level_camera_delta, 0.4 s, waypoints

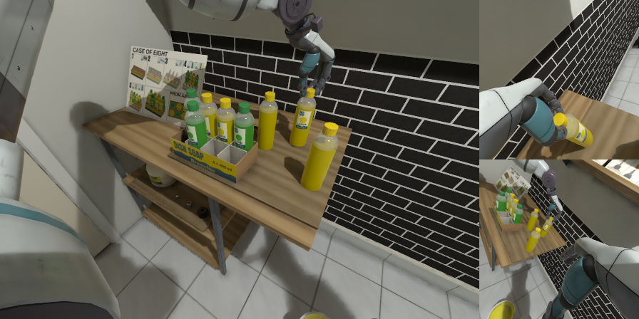R 377 108 115, 0 100 0, 1 0 100, 119, tips 21 -14 152, 30 130 154, 6 130 155. L 221 231 603, -1 100 1, -88 0 -47, 21, tips 21 -35 153, 30 -80 155, 5 -74 154. Base. Camera 450, 0 65 76, 100 0 0

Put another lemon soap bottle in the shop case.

R499500500501501500500t500500500i500500500m500500500 L470460470500500500485t502478494i499516495m500506498 B501500500
